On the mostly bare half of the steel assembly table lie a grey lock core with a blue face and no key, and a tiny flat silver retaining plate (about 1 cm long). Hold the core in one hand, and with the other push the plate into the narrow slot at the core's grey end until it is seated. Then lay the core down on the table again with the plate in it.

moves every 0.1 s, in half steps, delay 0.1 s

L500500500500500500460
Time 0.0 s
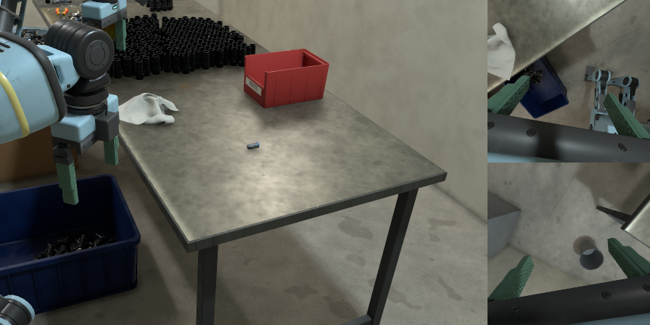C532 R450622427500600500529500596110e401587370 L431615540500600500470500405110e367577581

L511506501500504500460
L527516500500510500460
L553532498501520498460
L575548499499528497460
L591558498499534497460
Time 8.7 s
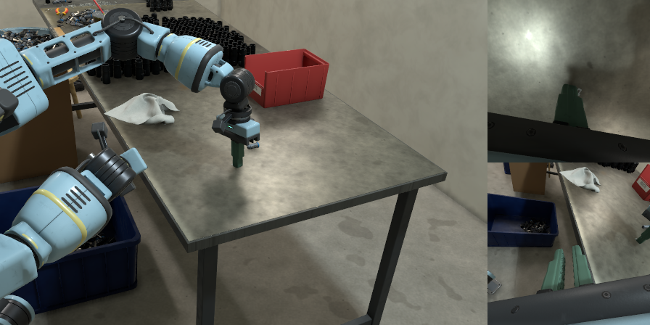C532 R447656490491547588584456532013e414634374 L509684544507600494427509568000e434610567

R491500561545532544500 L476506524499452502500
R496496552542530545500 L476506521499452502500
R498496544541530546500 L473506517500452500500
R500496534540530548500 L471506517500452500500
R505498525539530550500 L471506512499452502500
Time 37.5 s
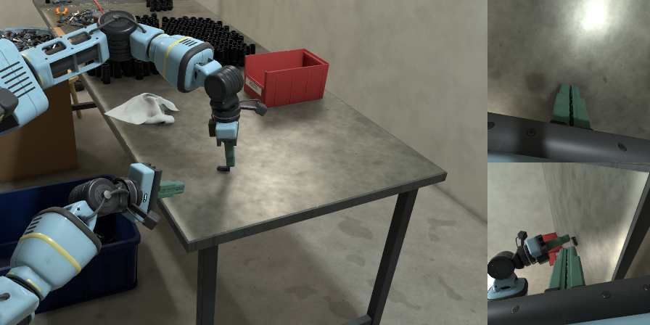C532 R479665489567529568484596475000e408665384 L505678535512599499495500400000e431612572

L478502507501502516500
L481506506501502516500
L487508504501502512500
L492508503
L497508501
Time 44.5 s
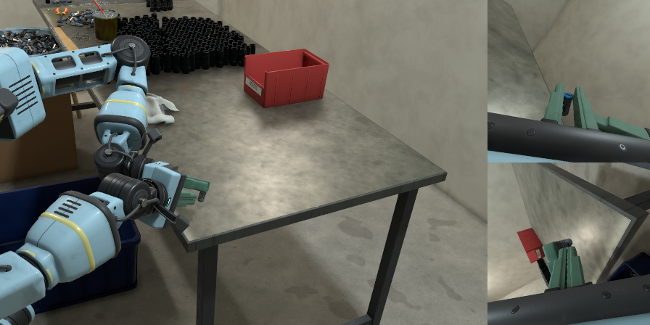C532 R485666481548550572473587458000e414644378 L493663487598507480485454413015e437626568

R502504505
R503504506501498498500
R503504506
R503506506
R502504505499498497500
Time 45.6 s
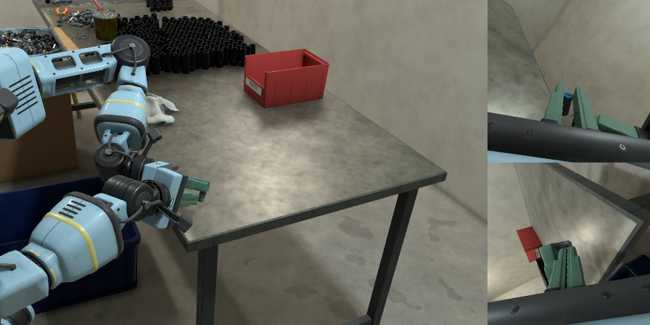C532 R486668483549549573475587458000e414645380 L493663487598507480485454413015e437626568

R503500504
R503500504
R502502501
hold
R500504500
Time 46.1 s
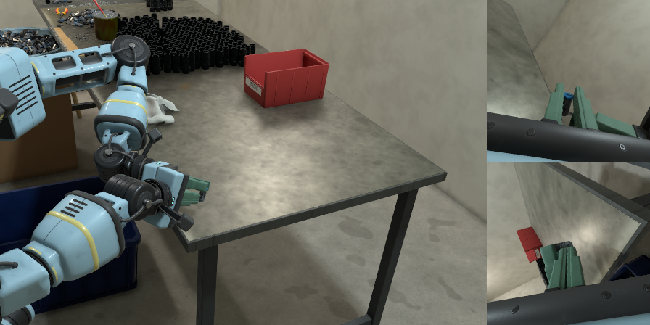C532 R487668483549549573475587458000e414645381 L493663487598507480486454413015e437626568

hold
R501502503
hold
hold
hold
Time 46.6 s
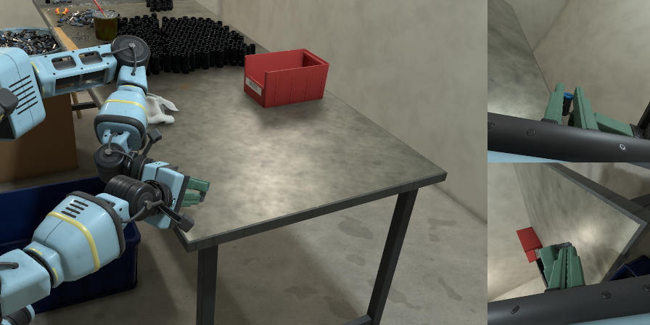C532 R487668484549549573475587458000e414646381 L493663487598507480485454413015e437626568

R499500502
hold
R500500504
R502500505
R502502505
R500502504
R500502504 L501500498
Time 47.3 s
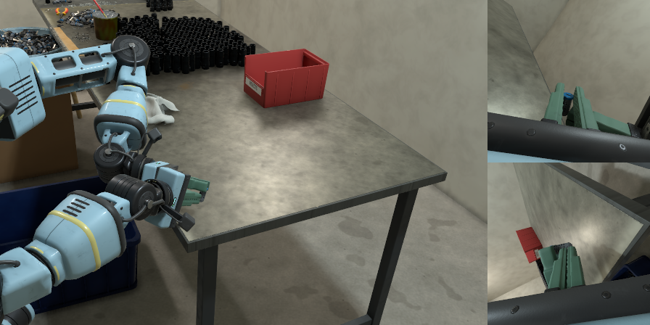C532 R487669485549549572475587458000e415646382 L493663487598507480486454412015e437626568

hold
hold
hold
R499500502500500500510
R498500504500500500507
hold
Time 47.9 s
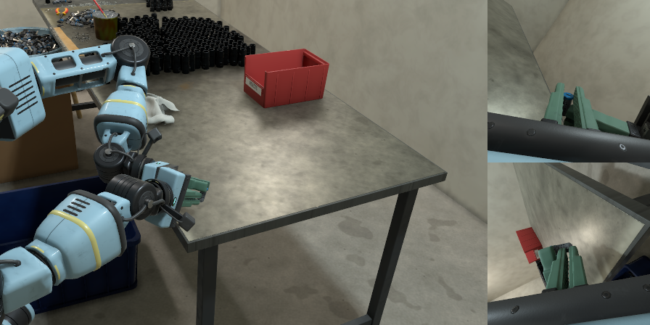C532 R487669485549549572475587458010e415646383 L493663487598507480486454412015e437626568

hold
R500500500
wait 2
R499500497
R497498496
R498496495
R500498496
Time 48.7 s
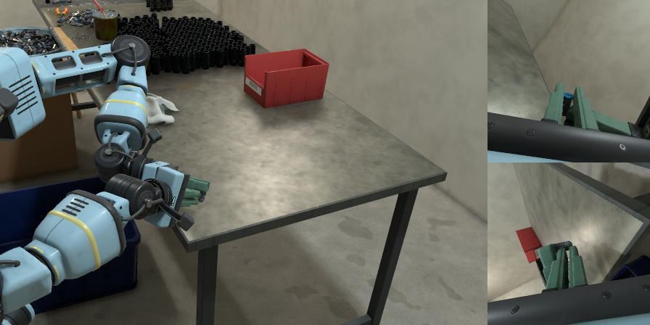C532 R487668485549549572475587458004e415646382 L493663487598507480485454413015e437626568

R503500495
R505502496
hold
R500500500
hold
R500500500500500500495
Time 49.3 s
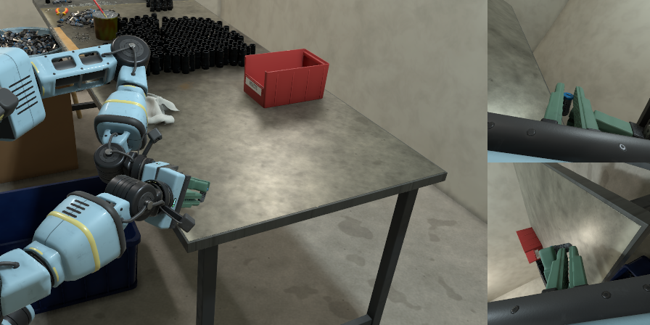C532 R487668484549549572475587458004e415646382 L493663487598507480485454413015e437626568

hold
hold
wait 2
R501500503
R503502504
R503502504
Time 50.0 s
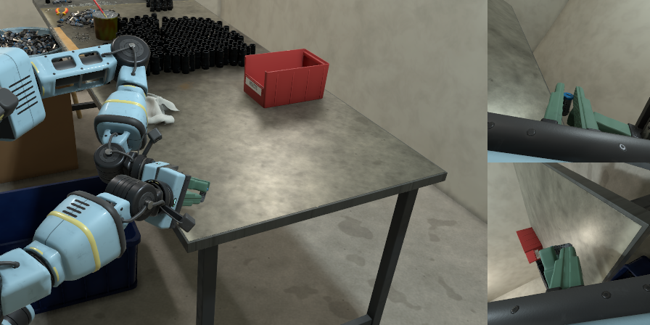C532 R488668484549549572475587458000e415646382 L493663487598507480485454413015e437626568

R503504504
R503502504
R503502504
hold
R498500499
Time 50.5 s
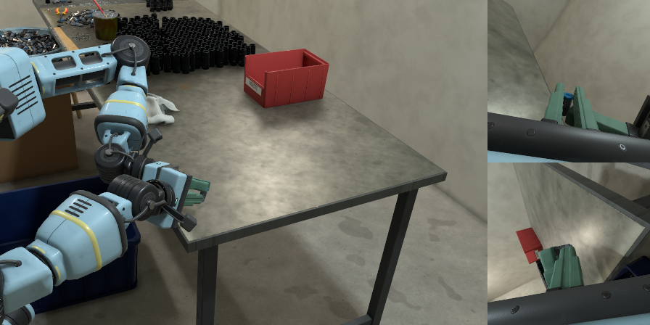C532 R488669485549549572475587458000e415646383 L493663487598507480486454412015e437626568

R495496493
R488492489
R478486486
R478488491
R489494494
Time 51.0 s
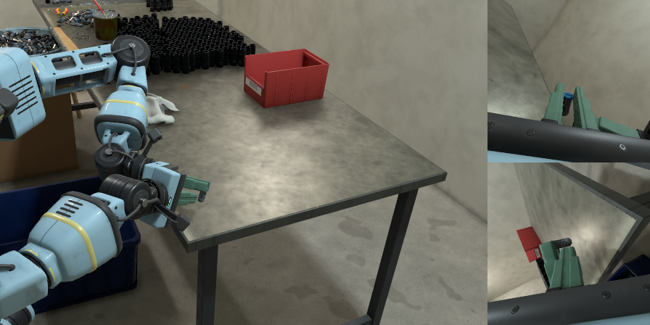C532 R485667482549549572475587458000e414646380 L493663487598507480485454413015e437626568

hold
R500500500
hold
R496498495500500500540 L503498511500500504500
R491494486500500500540 L512494529502498513500
R482490470500500500540 L523486555504496527500
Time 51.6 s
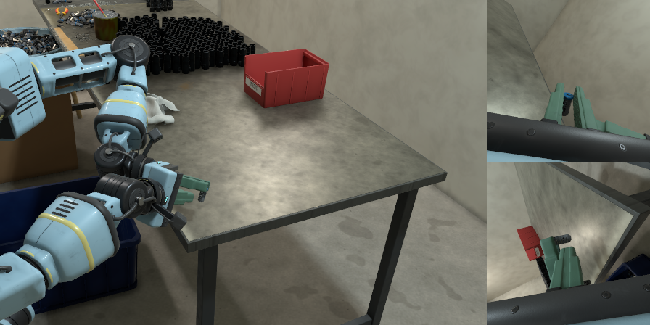C532 R484666482549549572475587458000e414645378 L493663488598508480486454413015e436626569

R472484454500500500540 L532482582505496539500
R465482446500500500534e483488437 L533482596506496546500
R466482448 L533488596505496547500
R470484453 L536494595505494547500
R478488464 L536502600505494547500e467500519
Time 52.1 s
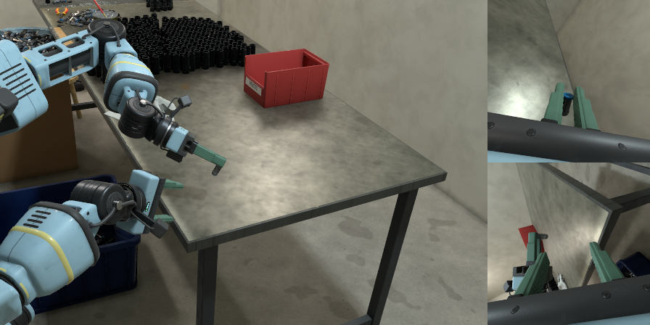C532 R476662470549549572475587458060e410644364 L502659508590542485505457410015e419621585

R485492477 L534508603505494550500e485496508
R492496489 L535518606507494551500e505488496
L535524606509492552500e522480484
L533534605509492552500
L532536603508494549500
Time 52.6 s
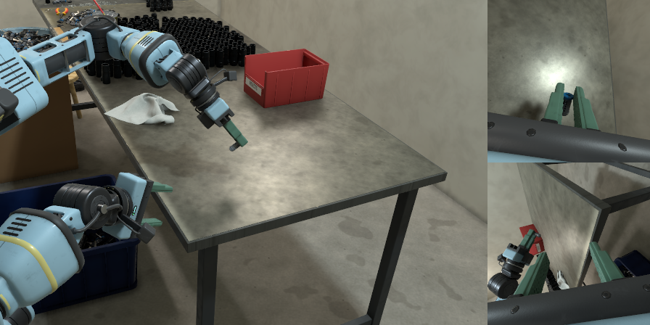C532 R472660465549549572475587458060e407643358 L513662536562578494527471408015e416619586

L529540596508494545500
L526540588507494539500
L523540577507494535500
L519538564508494529500
L516536556508496524500
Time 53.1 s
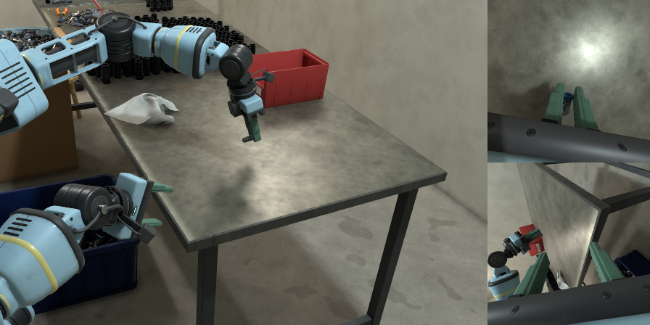C532 R472660465549549572475587458060e407643358 L521672560526596502539491409015e431614573

L513536540504498518500
L508536524502498510500
L502530513503498504500
L500520504
L500510500
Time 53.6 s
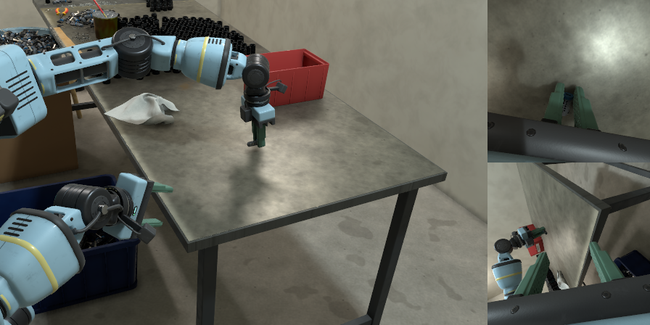C532 R472660465549549572475587458060e407643358 L524682569512599506542500409015e441619562

L500506500
hold
hold
L499502502500500500511
hold
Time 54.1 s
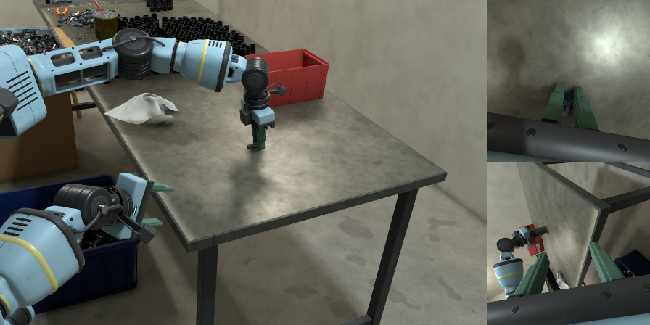C532 R472660465549549572475587458060e407643358 L524684569512599506542500409015e441620562

hold
hold
L501500498
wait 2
L501496498
L500492500
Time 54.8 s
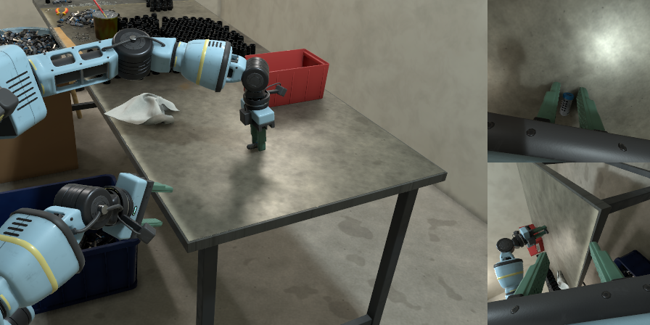C532 R472660465549549572475587458060e407643358 L524684569512599506542500409026e441620562

L500482500
L497474501500500500534
L492462498
L485452494
L480444492
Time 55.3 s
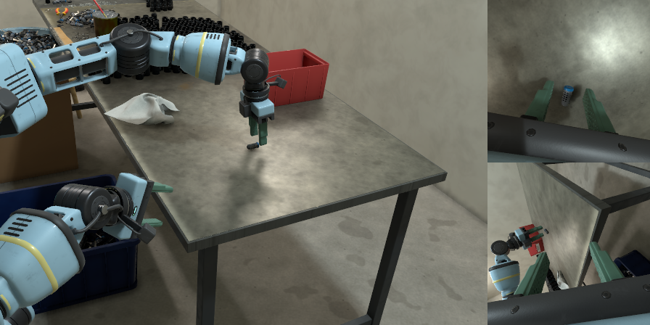C532 R472660465549549572475587458060e407643358 L523677569512599506542500409052e439617563

L473442491
L478452491
L485466494
L491484495
hold
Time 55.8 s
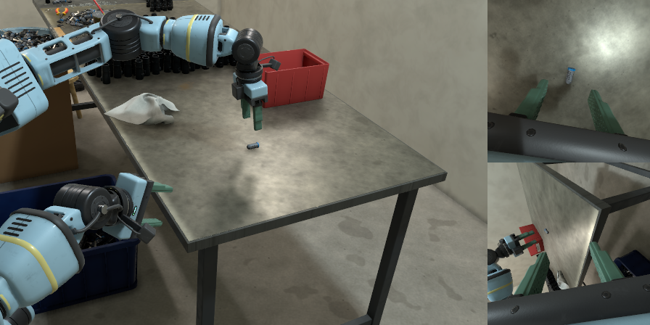C532 R472660465549549572475587458060e407643358 L518664567513599506542500409060e434610568

L499500502
hold
hold
hold
hold
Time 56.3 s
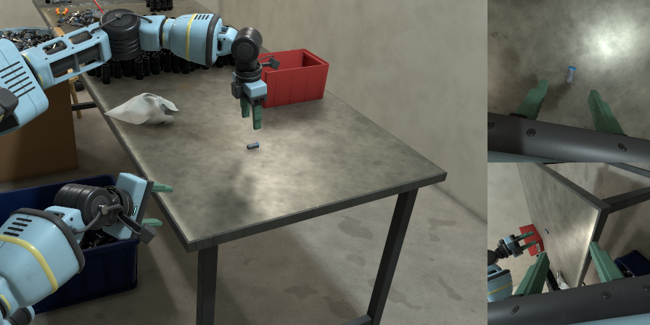C532 R472660465549549572475587458060e407643358 L517664567512599506542500409060e433610569

hold
hold
hold
hold
hold
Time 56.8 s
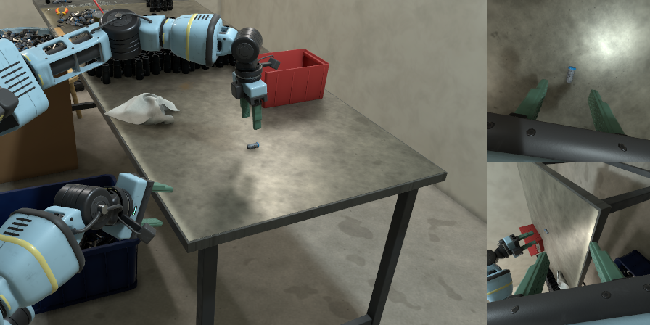C532 R472660465549549572475587458060e407643358 L517664567512599506542500409060e433610569

done
